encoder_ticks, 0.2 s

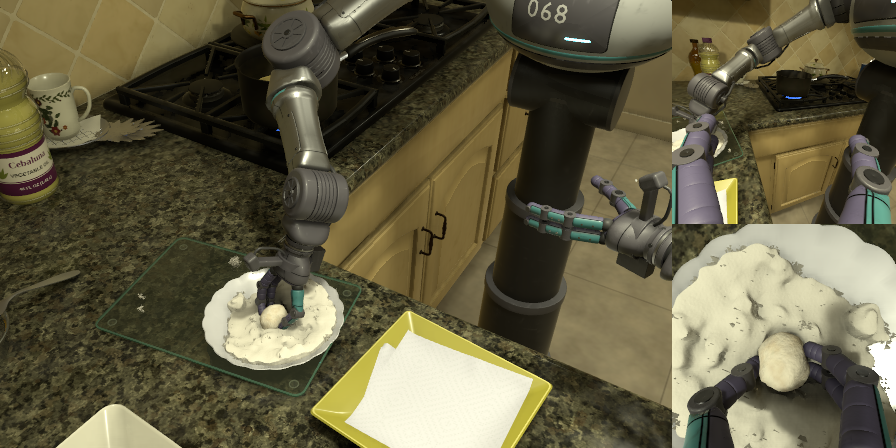R joints 52 38 96 80 38 60 -14, 405 -207 942, 38 -13 -91, -32 -95 0, 25, tips 0 -18 96, 8 18 97, -8 18 97. L joints 107 31 20 94 36 -78 -61, 272 82 1155, -37 -93 -7, -93 37 0, 83, tips 0 50 96, 8 -49 97, -8 -49 97. Torso joints 534. Camera 838 181 1533, -66 -44 -61, -55 83 -2
2639,2484,3144,2962,2476,2731,1884,25,0,-18,96,8,18,97,-8,18,97,3265,2399,2272,3114,2463,1165,1357,83,0,50,96,8,-49,97,-8,-49,97,534

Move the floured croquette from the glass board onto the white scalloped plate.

2639,2483,3144,2960,2477,2730,1883,22,0,-17,96,8,16,97,-8,17,97,3265,2399,2272,3113,2463,1165,1357,83,0,50,96,8,-49,97,-8,-49,97,534
